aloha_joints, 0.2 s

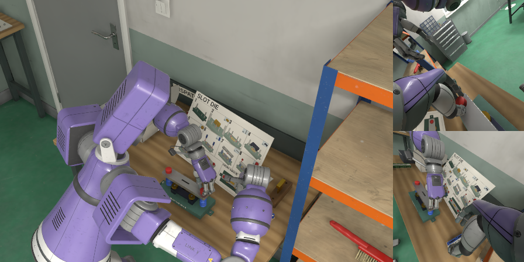R joints 76 60 -37 118 90 -84 3, 428 -190 228, -21 2 -98, 65 75 -13, 52, tips 15 13 125, 24 80 126, 6 81 125, -10 40 66. L joints 101 38 -91 117 79 -51 -7, 394 -15 118, 1 2 -100, -9 100 2, 18, tips 15 -30 125, 23 -63 126, 6 -63 125, -11 -43 55. Torso joints 439. Base. Camera -188 -937 1398, 38 64 -67, 85 -52 -1
[1.760, 0.671, -1.582, 2.046, 1.387, -0.887, -0.129, 0.19, 0.015, -0.030, 0.125, 0.023, -0.063, 0.126, 0.006, -0.063, 0.125, -0.011, -0.043, 0.055, 1.334, 1.050, -0.643, 2.051, 1.574, -1.475, 0.060, 0.55, 0.015, 0.013, 0.125, 0.024, 0.080, 0.126, 0.006, 0.081, 0.125, -0.010, 0.040, 0.066, 0.439, 0.000, 0.000, 0.000]

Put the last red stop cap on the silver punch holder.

[1.760, 0.671, -1.582, 2.046, 1.387, -0.887, -0.129, 0.03, 0.015, -0.038, 0.123, 0.022, -0.058, 0.125, 0.006, -0.060, 0.124, -0.011, -0.043, 0.055, 1.334, 1.050, -0.643, 2.051, 1.574, -1.475, 0.060, 0.55, 0.015, 0.012, 0.124, 0.024, 0.081, 0.126, 0.006, 0.081, 0.125, -0.010, 0.040, 0.066, 0.439, 0.000, 0.000, 0.000]
